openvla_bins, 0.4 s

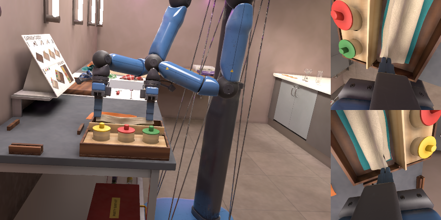R -275 17 1159, -7 100 -2, 10 -1 -99, 2. L -66 32 1182, -7 100 -1, -12 1 99, 2. Base. Camera 1286, 10 -96 -26

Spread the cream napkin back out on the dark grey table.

129 118 125 128 128 128 7 129 118 125 128 128 128 8 128 128 128
